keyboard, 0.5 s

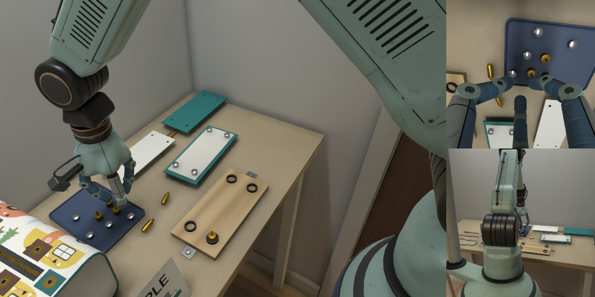R -216 471 421, 1 100 0, -54 1 84, 24, tips 0 -20 147, 17 10 147, -17 10 147. Base. Camera 540, -2 65 76, 100 3 0

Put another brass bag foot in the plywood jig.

> a13 f12 w5 e5 x1
